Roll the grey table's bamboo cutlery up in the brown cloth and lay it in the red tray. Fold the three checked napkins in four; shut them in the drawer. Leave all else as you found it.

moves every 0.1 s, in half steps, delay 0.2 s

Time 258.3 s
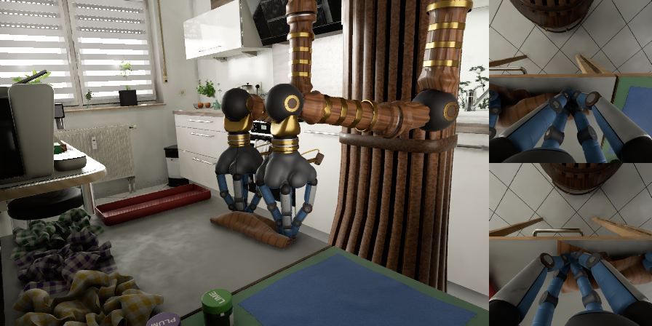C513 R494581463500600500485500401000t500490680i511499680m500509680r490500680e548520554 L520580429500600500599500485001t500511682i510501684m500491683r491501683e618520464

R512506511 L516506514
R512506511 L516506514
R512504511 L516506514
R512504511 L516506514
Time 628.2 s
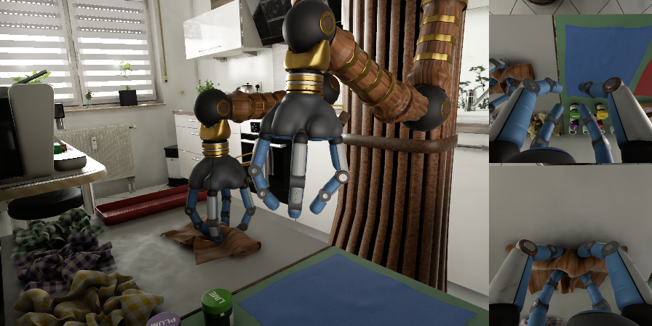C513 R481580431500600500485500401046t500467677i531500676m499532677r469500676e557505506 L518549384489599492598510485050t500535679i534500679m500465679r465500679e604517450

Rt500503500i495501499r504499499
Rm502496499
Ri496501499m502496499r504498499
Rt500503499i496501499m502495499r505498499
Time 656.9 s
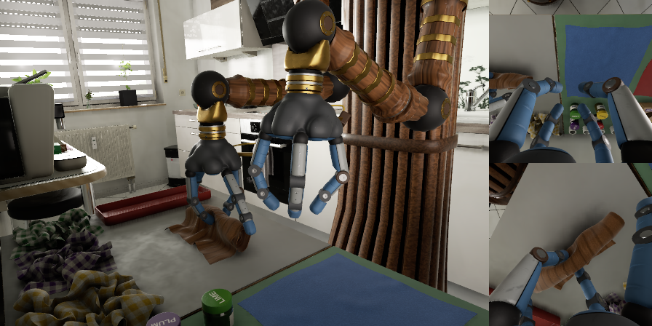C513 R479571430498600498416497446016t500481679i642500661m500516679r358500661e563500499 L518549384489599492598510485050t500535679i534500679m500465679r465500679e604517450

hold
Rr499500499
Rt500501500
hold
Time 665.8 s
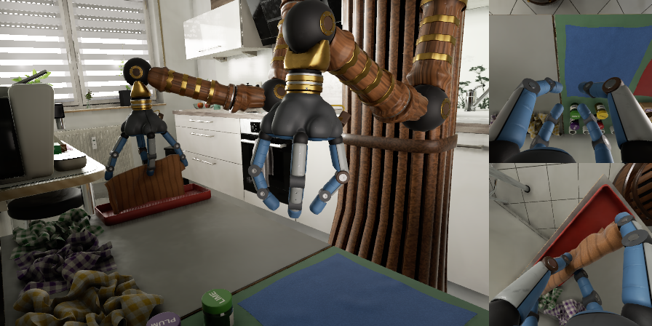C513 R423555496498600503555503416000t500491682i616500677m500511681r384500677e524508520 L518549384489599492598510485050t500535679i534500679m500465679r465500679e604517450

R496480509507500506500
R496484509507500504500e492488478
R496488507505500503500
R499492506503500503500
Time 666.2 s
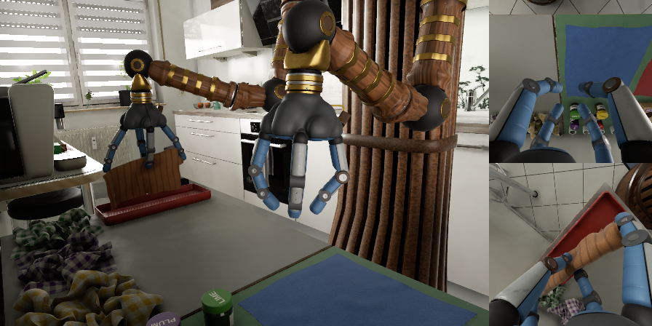C513 R422550497494599508554510417000t500491682i616500677m500511681r384500677e525508520 L518549384489599492598510485050t500535679i534500679m500465679r465500679e604517450

R499496504
hold
R502500502
hold
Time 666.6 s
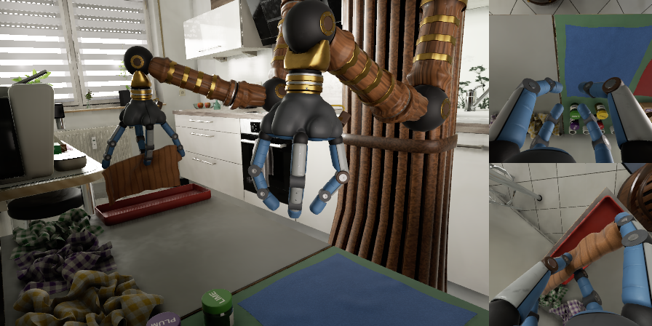C513 R421548498492599511554514417000t500492682i616500677m500511681r384500677e525507519 L518549384489599492598510485050t500535679i534500679m500465679r465500679e604517450

hold
hold
hold
hold
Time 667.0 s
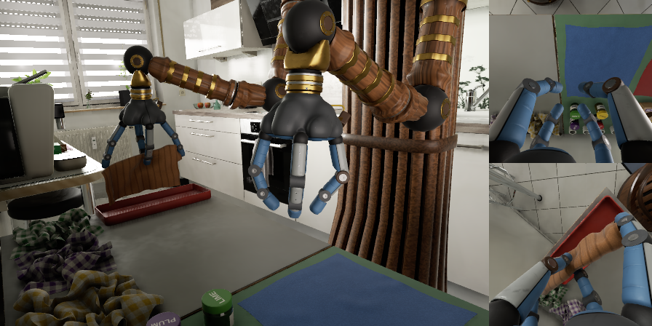C513 R421548498492599511554514417000t500492682i616500677m500511681r384500677e525507518 L518549384489599492598510485050t500535679i534500679m500465679r465500679e604517450

hold
hold
hold
hold
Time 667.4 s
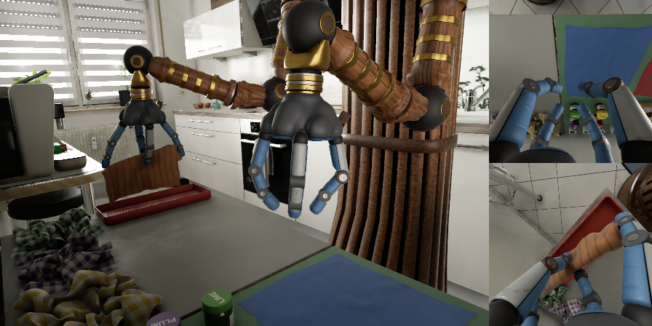C513 R421548498492599511554514417000t500492682i616500677m500511681r384500677e525507518 L518549384489599492598510485050t500535679i534500679m500465679r465500679e604517450

hold
R501504504
R501508504
R501512504
R501514504
R501516504
R501518504
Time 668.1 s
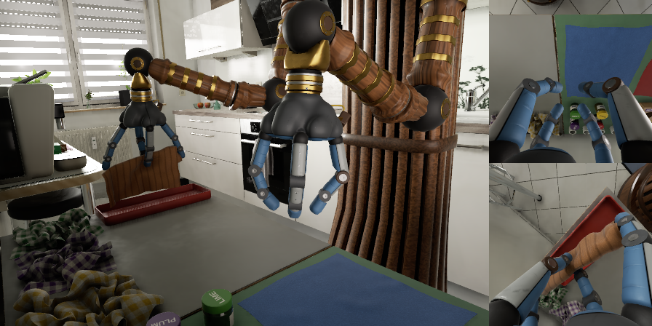C513 R421550498492599511554514417000t500492682i616500677m500511681r384500677e525508519 L518549384489599492598510485050t500535679i534500679m500465679r465500679e604517450

R501518504
R502518502
R502520502
R502520502
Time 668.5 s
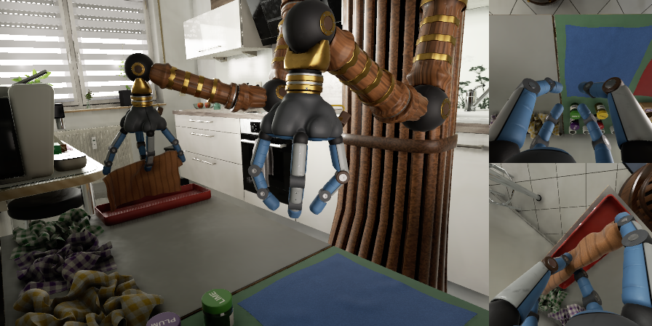C513 R421553499492599511554514417000t500492682i616500677m500511681r384500677e525508520 L518549384489599492598510485050t500535679i534500679m500465679r465500679e604517450

R502518502
R502518502498500500500
R504518501
R504518499496500499500
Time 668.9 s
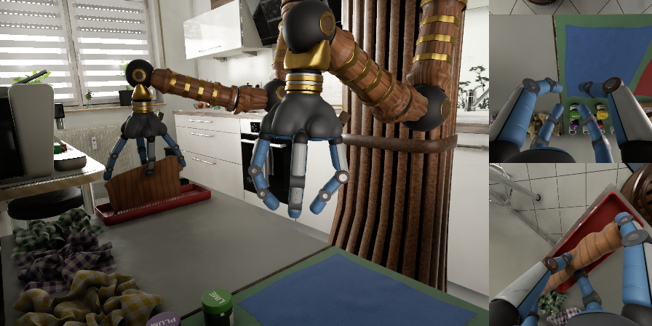C513 R421558498492599511554513417000t500492682i616500677m500511681r384500677e526509521 L518549384489599492598510485050t500535679i534500679m500465679r465500679e604517450

R505518497497500497500
R505518497497500497500
R505516497497500497500
R507514497495500497500
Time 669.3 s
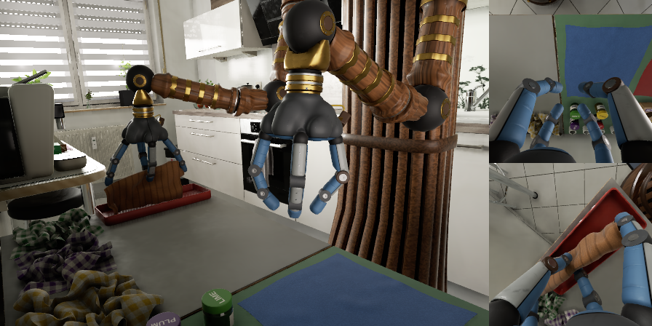C513 R422561497493599509554511417000t500492682i616500677m500511681r384500677e526509522 L518549384489599492598510485050t500535679i534500679m500465679r465500679e604517450

R507514495495500497500
R507516495495500497500
R507514495
R507510495497498497500e492488480
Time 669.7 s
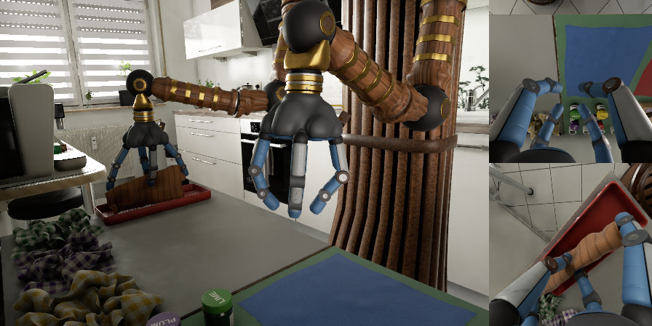C513 R423565495496600505555506416000t500492682i616500677m500511681r384500677e526509522 L518549384489599492598510485050t500535679i534500679m500465679r465500679e604517450

R507508495497498497500
R505506497
R503504503
hold
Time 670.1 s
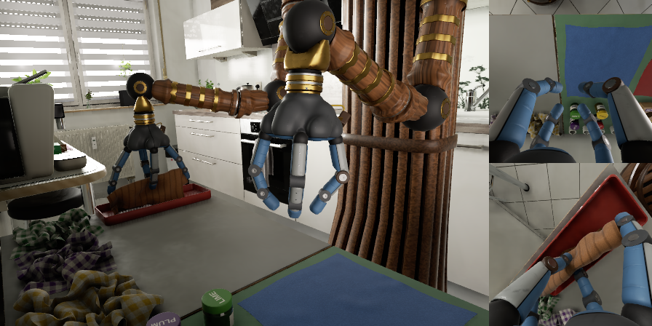C513 R424566494497600503555504417000t500492682i616500677m500511681r384500677e527509522 L518549384489599492598510485050t500535679i534500679m500465679r465500679e604517450

hold
hold
R502502502498500500500
R502504500
R504506499498500498500
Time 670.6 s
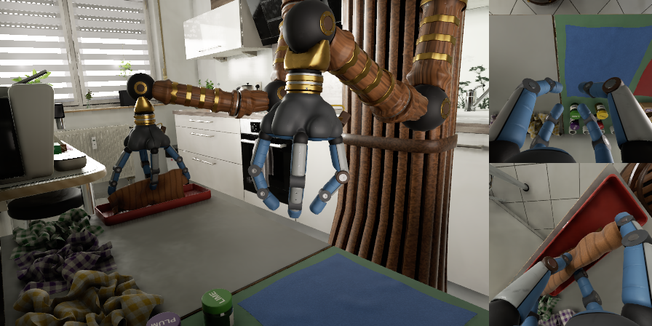C513 R424567494497600503555504417000t500492682i616500677m500511681r384500677e527509522 L518549384489599492598510485050t500535679i534500679m500465679r465500679e604517450

R505508497497500497500
R505508497497500497500
R507510497497500497500
R505510497495500497500
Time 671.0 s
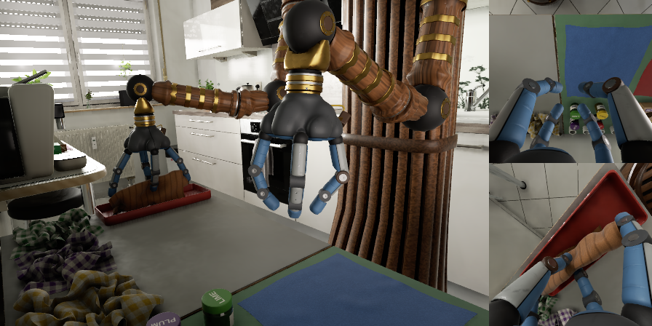C513 R425568493499600501556502417000t500492682i616500677m500511681r384500677e527509522 L518549384489599492598510485050t500535679i534500679m500465679r465500679e604517450

R505510497
R505510497497500497500
R505510497497500497500
R504510499495500497500
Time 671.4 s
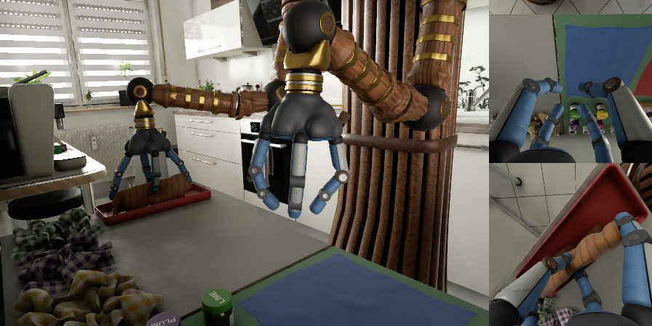C513 R426570491501600499556498417000t500492682i616500677m500512681r384500677e527509522 L518549384489599492598510485050t500535679i534500679m500465679r465500679e604517450

R504510499495500497500
R504512499495500497500
R504512499495500497500
R504512501495500497500
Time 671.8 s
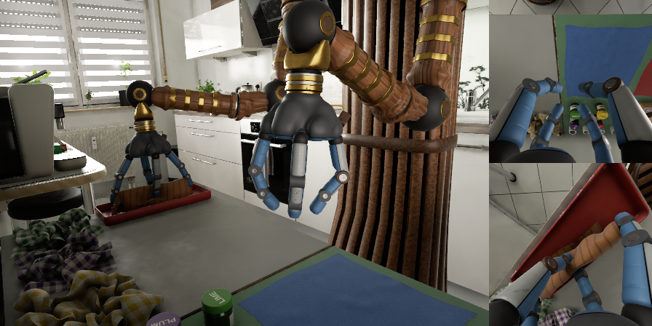C513 R427572490503600495555494417000t500492681i616500677m499512681r384500677e526509522 L518549384489599492598510485050t500535679i534500679m500465679r465500679e604517450

R504512499495500497500
R504512499495500495500
R502512500495498495500
R502514500495498497500
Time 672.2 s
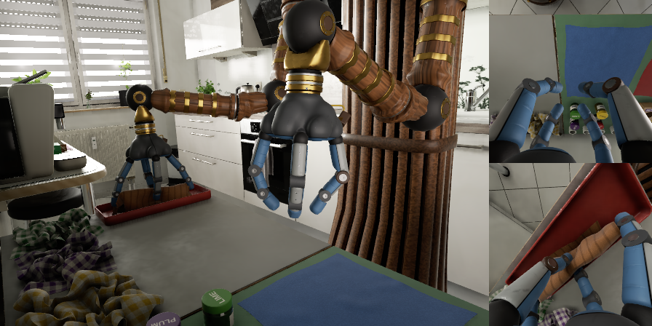C513 R427574490506599491555490417000t500492681i616500677m499512682r384500677e526509522 L518549384489599492598510485050t500535679i534500679m500465679r465500679e604517450

R504516501495500497500
R502500502500500500500m501478487
R502498500502500500500
hold
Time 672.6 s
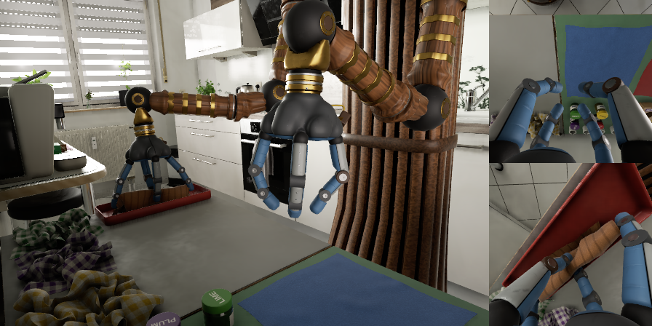C513 R427575490508599488555486418001t500492681i616500677m499512682r384500677e525509522 L518549384489599492598510485050t500535679i534500679m500465679r465500679e604517450

hold
hold
hold
R503502503498500498500t500515492i501500499m501479488r499500499
Rt500508494i512500494m501486491r488500494
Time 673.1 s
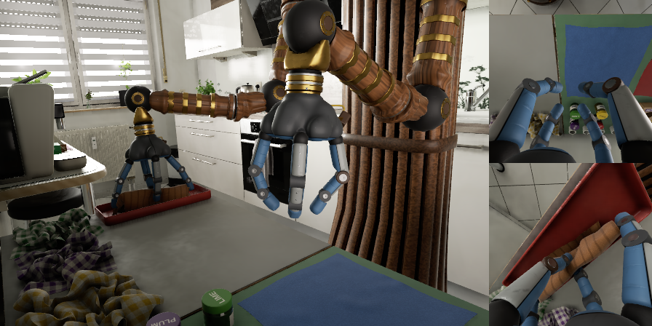C513 R427574489508599489555487418000t500492681i616500677m499512682r384500677e525509522 L518549384489599492598510485050t500535679i534500679m500465679r465500679e604517450

Rt500497499i520500489m501496496r480500488
R501502504498500500500t500494499i519500488m501500497r480500488
Rt500496498i516500489m501501498r484500489
Ri513500490r488500491
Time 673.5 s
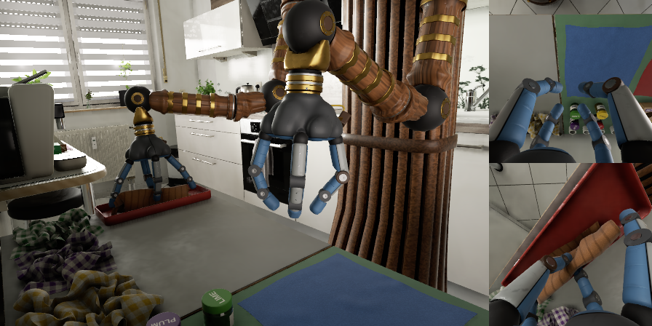C513 R428574489508599489555486418001t500491681i627500672m499512680r374500672e525509522 L518549384489599492598510485050t500535679i534500679m500465679r465500679e604517450

Rt500500499r492500493
hold
Rt500498500m500503500
hold
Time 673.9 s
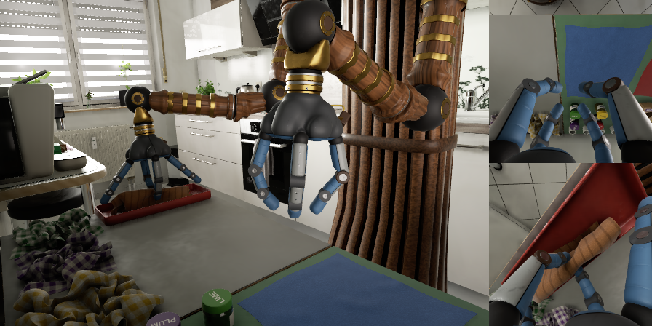C513 R428574489509599488555485418006t500487679i645500659m500512678r356500659e525509522 L518549384489599492598510485050t500535679i534500679m500465679r465500679e604517450

hold
R502500502
Rt500497500m500503500
hold
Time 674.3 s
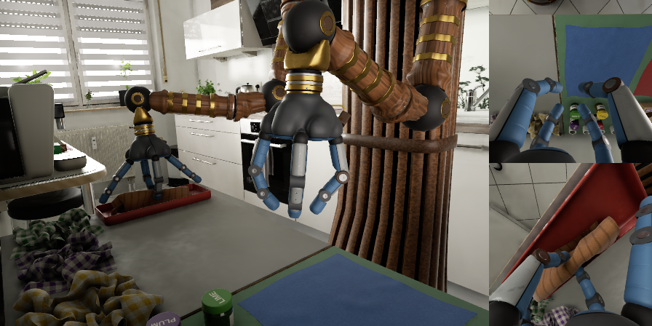C513 R428574489509599488555485418011t500485679i645500658m500515678r354500657e525509522 L518549384489599492598510485050t500535679i534500679m500465679r465500679e604517450

Rt500498500
hold
R501500504t500498500m500503501
hold
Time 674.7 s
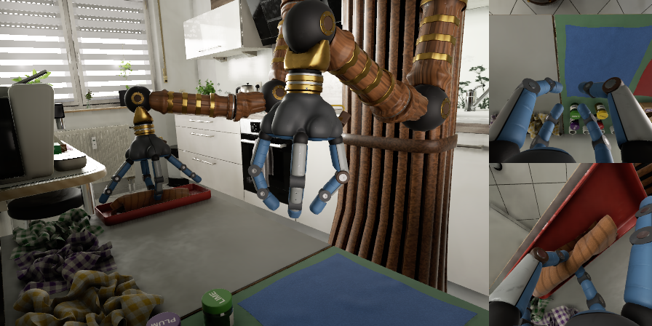C513 R428574489509599488555485418016t500482679i645500658m500518678r354500657e525509522 L518549384489599492598510485050t500535679i534500679m500465679r465500679e604517450

R499502504m500502500
hold
Rt500497500m500503500
hold
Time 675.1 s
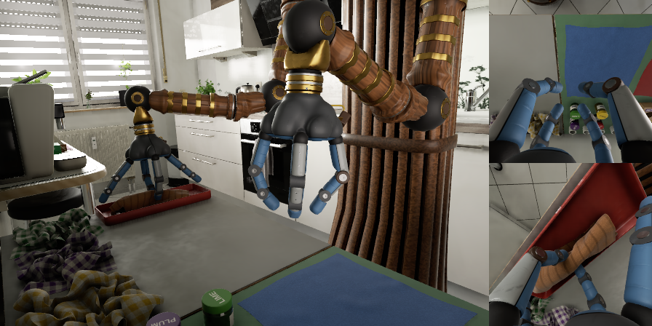C513 R427574489509599488555485418021t500480679i645500658m500520679r354500657e524509522 L518549384489599492598510485050t500535679i534500679m500465679r465500679e604517450

hold
hold
R501500504t500497500m500503500
hold
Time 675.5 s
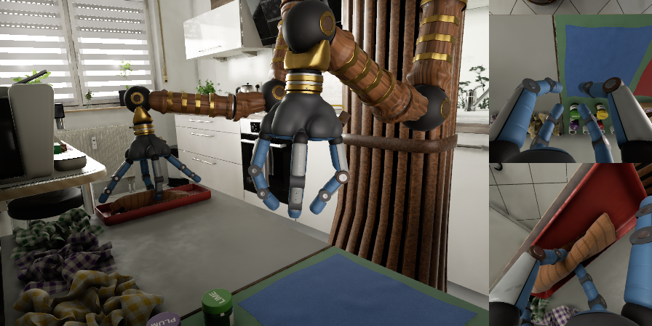C513 R427574489509599488555485418026t500477679i645500658m500523679r354500657e524508522 L518549384489599492598510485050t500535679i534500679m500465679r465500679e604517450

hold
hold
Rt500497500m500503500
Rm500503500
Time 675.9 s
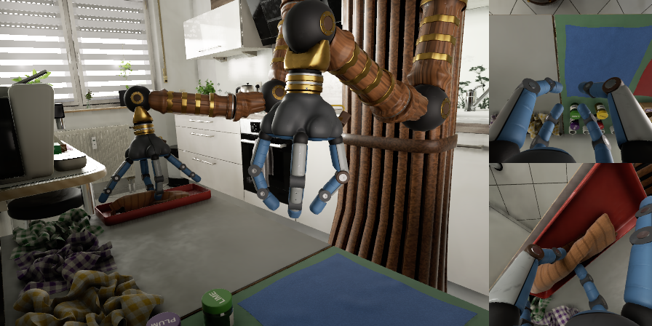C513 R427574490509599488555485418031t500474679i645500658m500525679r354500657e524509522 L518549384489599492598510485050t500535679i534500679m500465679r465500679e604517450

hold
hold
R501500504t500497500m500504500
Rm500503500
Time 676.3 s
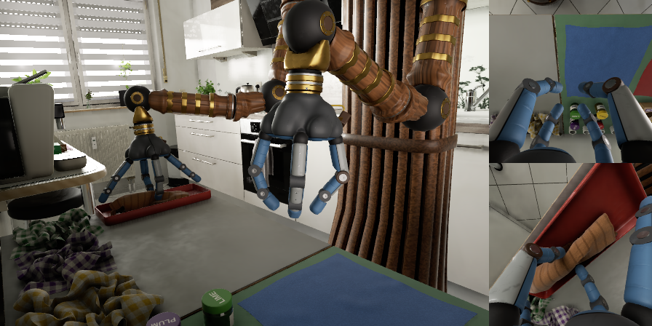C513 R427574490509599488555485418037t500472679i645500658m500528679r354500657e524509522 L518549384489599492598510485050t500535679i534500679m500465679r465500679e604517450

hold
hold
Rt500497500m500503500
hold
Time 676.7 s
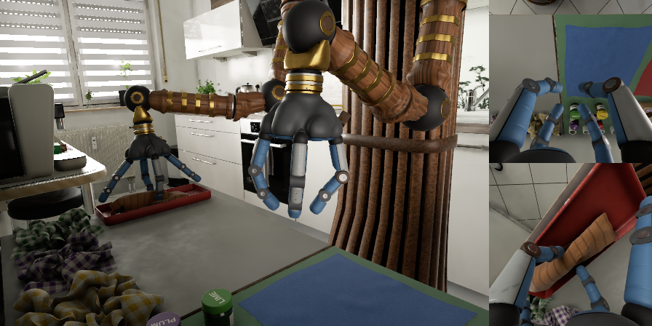C513 R427574490509599488555485418042t500469679i645500658m500531679r354500657e524509522 L518549384489599492598510485050t500535679i534500679m500465679r465500679e604517450

hold
hold
R499500504t500497500m500503500
Rm500503500
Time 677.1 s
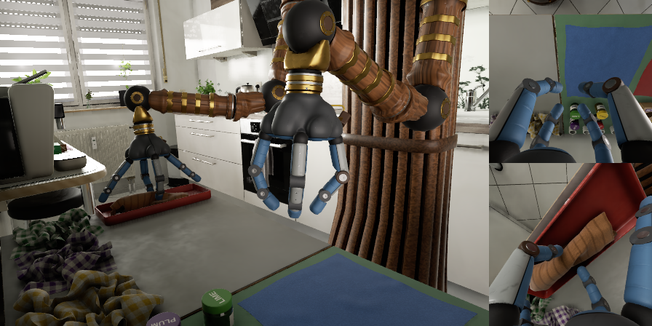C513 R427574490509599488555485418048t500466679i645500658m500534679r354500657e524509522 L518549384489599492598510485050t500535679i534500679m500465679r465500679e604517450

hold
hold
Rt500497500m500503500
Rm500503500
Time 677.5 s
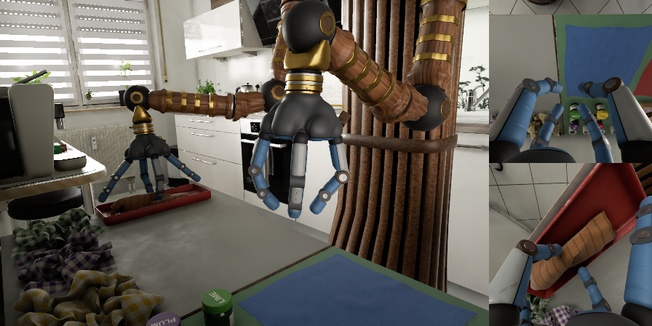C513 R427574490509599488555485418054t500463679i645500658m500536679r354500657e524508522 L518549384489599492598510485050t500535679i534500679m500465679r465500679e604517450

R501502504
hold
Rt500497500m500503500
R502500502
Rt500498500
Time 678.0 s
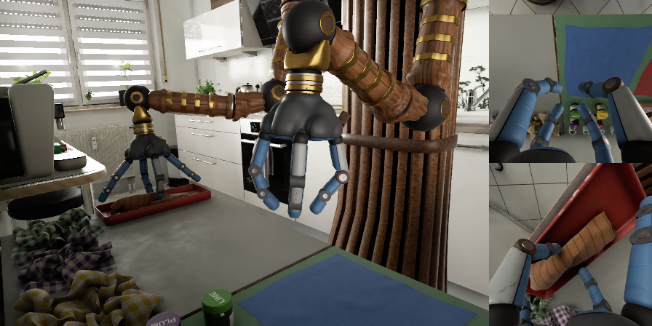C513 R427574490509599488555485418059t500461679i645500658m500539679r354500657e524508522 L518549384489599492598510485050t500535679i534500679m500465679r465500679e604517450

hold
Rt500497500m500503500
R501500504
Rt500498500
hold
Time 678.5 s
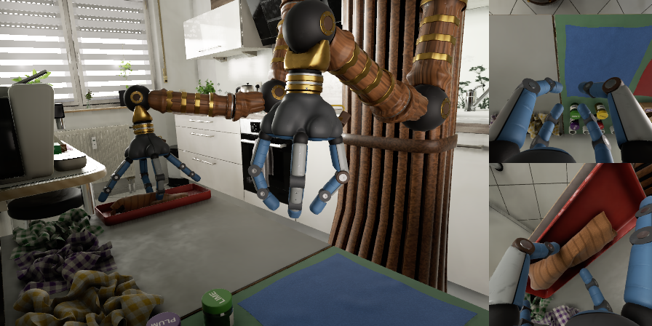C513 R427574490509599488555485418065t500457679i645500658m500542679r354500657e524508522 L518549384489599492598510485050t500535679i534500679m500465679r465500679e604517450

hold
hold
R502494502
R501484504502502500500
R499474504504502501500
